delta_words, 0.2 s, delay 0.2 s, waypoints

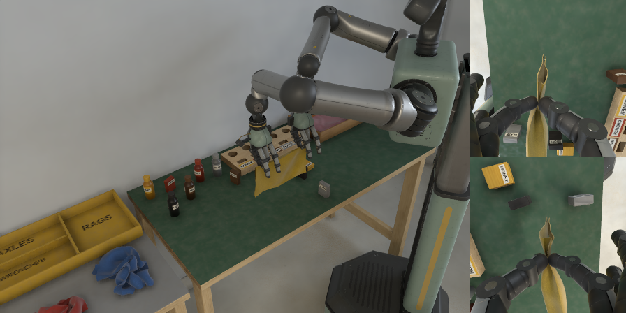R 201 872 1323, 2 100 -5, 53 -5 -85, 0, tips 0 -9 144, 23 78 145, 0 8 145, -23 77 145. L 39 872 1222, 1 100 -4, -57 4 82, 0, tips 0 -1 143, 23 -78 145, 0 -19 146, -23 -78 145. Base. Camera 1083, -3 57 82, 100 6 0

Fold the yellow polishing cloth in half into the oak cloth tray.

R left 1 up 3 tipaway 0t500505498i500500500m500492497r500501499 L left 1 up 3 tipaway 0t500495498i500500500m500510497r500500500 B500500500
